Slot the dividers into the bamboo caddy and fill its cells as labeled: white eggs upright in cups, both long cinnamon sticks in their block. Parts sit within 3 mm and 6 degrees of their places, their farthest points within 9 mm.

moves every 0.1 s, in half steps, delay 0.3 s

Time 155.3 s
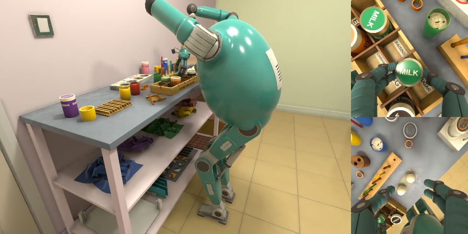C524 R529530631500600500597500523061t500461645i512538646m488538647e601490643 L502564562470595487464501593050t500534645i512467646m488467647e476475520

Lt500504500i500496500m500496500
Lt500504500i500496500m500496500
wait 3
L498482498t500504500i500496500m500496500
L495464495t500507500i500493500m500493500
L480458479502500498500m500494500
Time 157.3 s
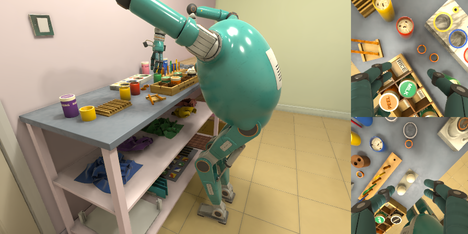C524 R529530631500600500597500523061t500461645i512538646m488538647e601490643 L468550526479597491462500593074t500546645i512455646m488455647e455471468

L423498422503498494500
L425498422502498496500
L425498424502498496500
L425498424503498494500e528522437
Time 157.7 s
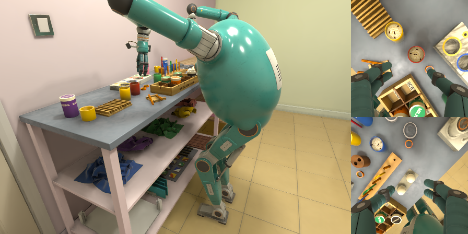C524 R529530631500600500597500523061t500461645i512538646m488538647e601489643 L451550509484599493461500592074t500546645i512455646m488455647e455477443

L423498422501498494500
L425496424501500494500
L425498424503500494500
L425498424502498496500
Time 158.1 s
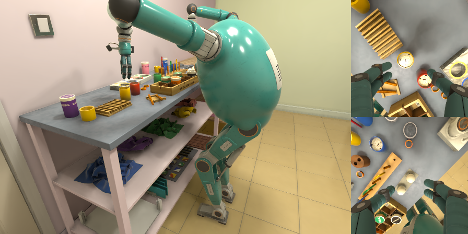C524 R529530631500600500597500523061t500461645i512538646m488538647e601490643 L434549492489599495460500591074t500546645i512455646m488455647e461484425

L423498422501498496500
L423498422501498496500
L425500424502498496500e498504500
L425502424502500496500e493500507
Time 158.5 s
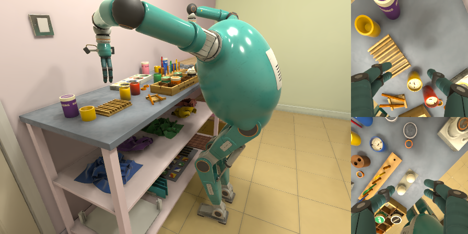C524 R529530631500600500597500523061t500461645i512538646m488538647e601490643 L418549474493600497459500591074t500546645i512455646m488455647e465488417

L425502426502500496500e486500516
L429506426501498496500
L436508433500498498500
L452510451
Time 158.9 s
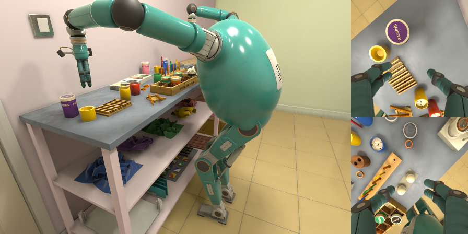C524 R529530631500600500597500523061t500461645i512538646m488538647e601489643 L401549457498600499458500591074t500546645i512455646m488455647e465490416

L468512470500500500500
L486508486
L497502496
hold
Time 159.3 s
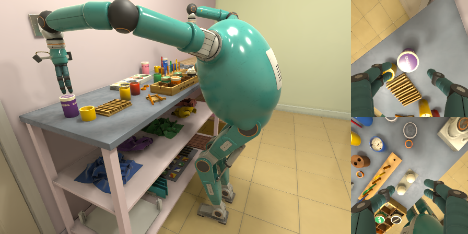C524 R529530631500600500597500523061t500461645i512538646m488538647e601489643 L389551445500600500457500590074t500546645i512455646m488455647e460491422

hold
hold
L500510500t500494500i500505500m500505500
L500520500
L500528498i500505500m500505500
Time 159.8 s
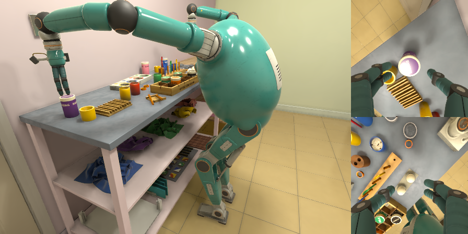C524 R529530631500600500597500523061t500461645i512538646m488538647e601489643 L388552443500600500457500590074t500546645i512455646m488455647e459492423

L500532498t500495500i500505500m500505500
L500528500t500495500i500505500m500505500
L500518502t500495500i500505500m500505500
Lt500495500i500505500m500505500
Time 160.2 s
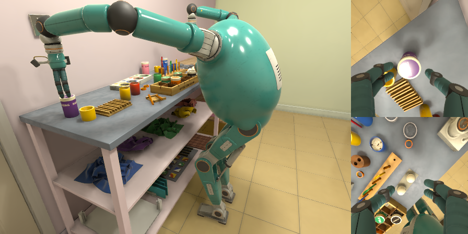C524 R529530631500600500597500523061t500461645i512538646m488538647e601489643 L388555443500600500457500590064t500541645i512459646m488459647e459493423

L500502500t500495500i500505500m500505500
Lt500495500i500505500m500505500
Lt500501500i500505500m500501500
Lt500497500i500502500m500502500
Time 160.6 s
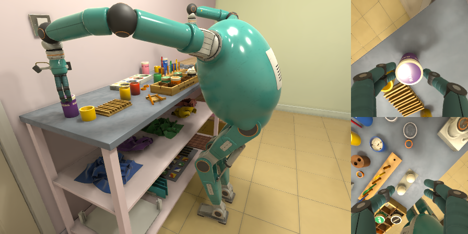C524 R529530631500600500597500523061t500461645i512538646m488538647e601489643 L388560443500600500457500590055t500536645i512464646m488464647e459494422

Lt500490498i500506499m500507499
L500498500t500483497i500510498m500512498
L502482502t500482495i500512497m500513497
L503464504i500514497m500515497
L514448514t500483496
L527438526
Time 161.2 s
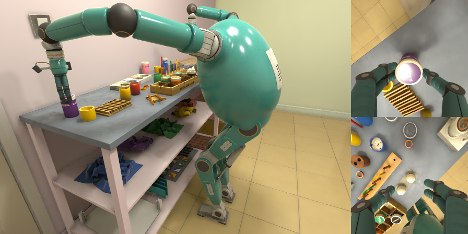C524 R529530631500600500597500523061t500461645i512538646m488538647e601489643 L388560443500600500457500590049t500533645i512468647m488467647e459494422

L543440544
L557450558500498498500e520480484
L566462565e520484484
L570470569e518488486
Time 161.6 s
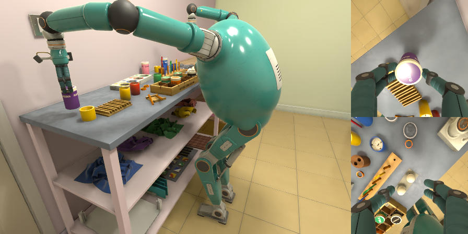C524 R529530631500600500597500523061t500461645i512538646m488538647e601489643 L390551445500600500457500590048t500532645i512468647m488467647e461491421

L573478574
L573482574
L573488572500498500500
L573490572
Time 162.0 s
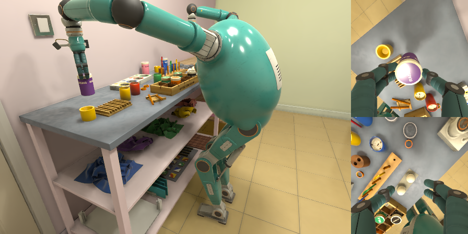C524 R529530631500600500597500523061t500461645i512538646m488538647e601489643 L405540460500600500456500590048t500533645i512468647m488467647e465488417

L573492574
L575494576502500498500e493482519
L575496574502498498500e491478525
L575496574e488476533
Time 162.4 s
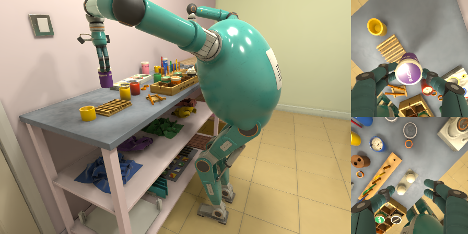C524 R529530631500600500597500523061t500461645i512538646m488538647e601489643 L421537476499600499456500590048t500533645i512468647m488467647e466486417

L573496574
L573496574
L573494574
L575496574
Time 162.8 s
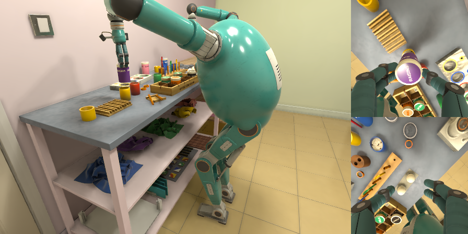C524 R529530631500600500597500523061t500461645i512538646m488538647e601489643 L438536493499600500455500589048t500533645i512468647m488467647e463482423

L575496574502498498500e487466567
L573496574e493464572
L575498574e494466580
L573502572e497470584
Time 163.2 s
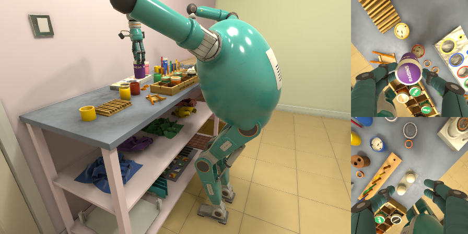C524 R529530631500600500597500523061t500461645i512538646m488538647e601490643 L454536509500600500455500589048t500533645i512468647m488467647e459476435

L573502574500498500500
L575504574
L575508574
L570516569e516482591
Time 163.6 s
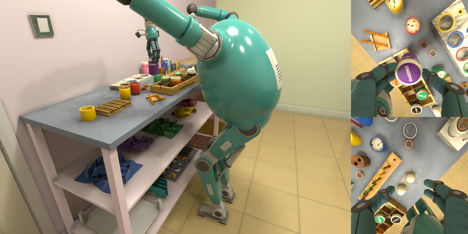C524 R529530631500600500597500523061t500461645i512538646m488538647e601489643 L471535526500600500454500589048t500533645i512468647m488467647e458468453

L557526558e516490577
L541532542
L521536521
L507532507
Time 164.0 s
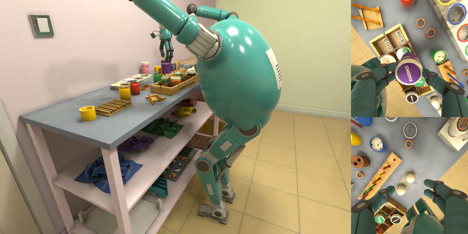C524 R529530632500600500597500523061t500461645i512538646m488538647e601489643 L487538542500600500453500588048t500533645i512468647m488467647e461463475

L500520500
hold
hold
hold
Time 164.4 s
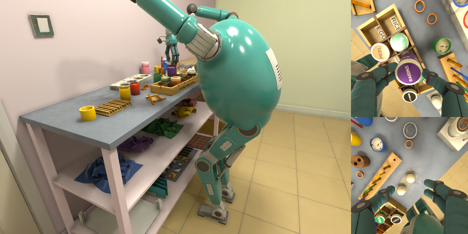C524 R529530632500600500597500523061t500461645i512538646m488538647e601490643 L493545548500600500453500588048t500533645i512468647m488467647e462465484

hold
L500500500
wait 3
L500502500
L500508500
L502520500
L502532500
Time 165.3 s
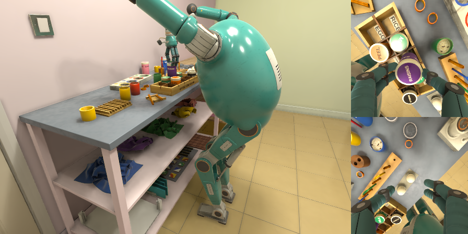C524 R529530631500600500597500523061t500461645i512538646m488538647e601490643 L493546548500600500453500588048t500533645i512468647m488467647e461465484

L500540500
L500542500
L500532498
L500520500
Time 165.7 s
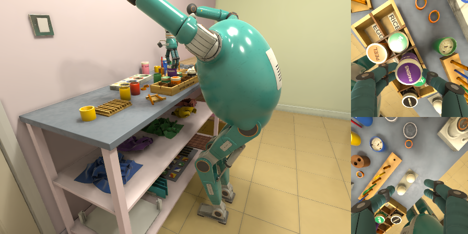C524 R529530631500600500597500523061t500461645i512538646m488538647e601490643 L493550548500600500453500588048t500533645i512468647m488467647e460467486

L500508500
hold
hold
Lt500491498i500507499m500507499
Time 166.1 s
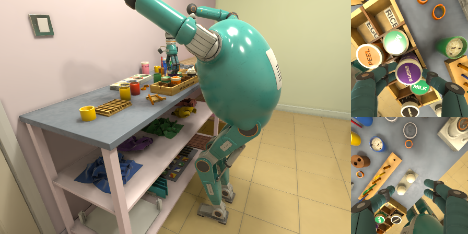C524 R529530631500600500597500523061t500461645i512538646m488538647e601490643 L493558548500600500453500588048t500533645i512468646m488467647e459470488

Lt500501500i500501500m500501500
Lt500502500i500499500m500499500
Lt500502500i500497500m500497500
Lt500503500i500496500m500496500
L500502500t500505500i500494500m500495500
Lt500504500m500497500
Li500497500
hold
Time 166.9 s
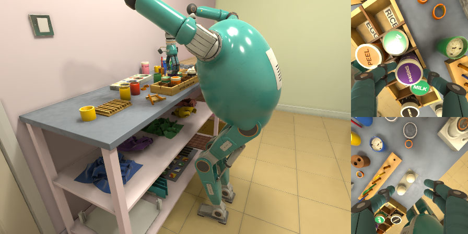C524 R529530631500600500597500523061t500461645i512538646m488538647e601490643 L493558548500600500453500588054t500536645i512466647m488464647e459470488

hold
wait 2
R485504506500502500500t500493500i500507500m500507500 L498482500e507486493
R468510512500504500500 L497462496
R447518519500506500500 L486452480
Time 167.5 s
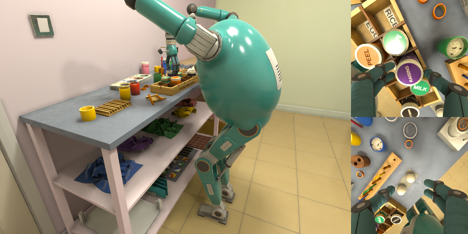C524 R529530631500600500597500523061t500461645i512538646m488538647e601490643 L493558548500600500453500588061t500540645i512462647m488462647e459470488

R430524527500508500500e441480504 L475452460
R420526530500510500500 L462454439
R415526533502510500500 L451458423
R413530533502510500500 L446464416e496504387
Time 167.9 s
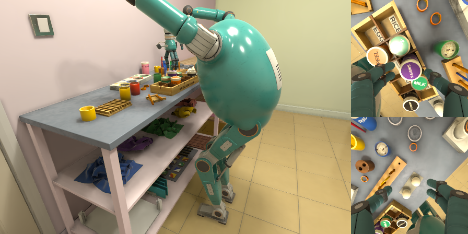C524 R520533635500600500598500520073t500454645i512544647m488544647e595488644 L491550545500600500453500588061t500540645i512462647m488462647e460467484

R411528533502512502500 L445470414e503510385
R413528533502512502500 L445474412e507520386
R413530533502512500500 L445476412e512528391
R413532533500512500500 L443478412e520532396
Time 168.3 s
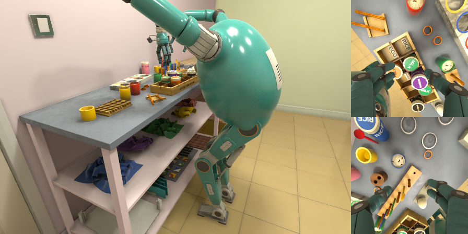C524 R501539642501600500599499512074t500454645i512545646m488545647e578484644 L480541528500600501453499588061t500540645i512462647m488462647e458466461

R413532533500512502500 L443478410e525536400
R417534534502512502500 L443478412e530536409
R419540532502510502500 L443478412
R430544525502508500500 L443480412
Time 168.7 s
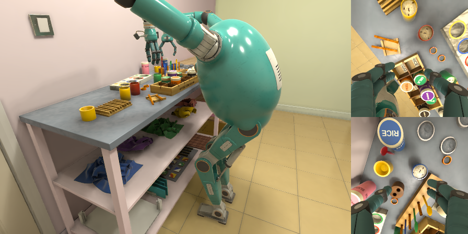C524 R482546649501600499600499502074t500454645i512545646m488545647e558485642 L468536508500600501453499588061t500540645i512462647m488462647e461472436

R445546519502508500500 L443480412
R466540514502506502500 L446484416
R483532508502504502500 L451490423
R494516503 L465500443
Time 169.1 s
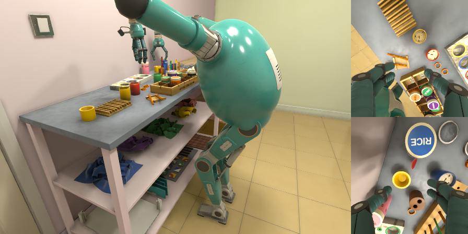C524 R465555656501600500600499495074t500454645i512545646m488545647e539493636 L455531488500600501453499588061t500540645i512462647m488462647e468481417

L478508465
R500500500500500500500 L488506482
hold
hold
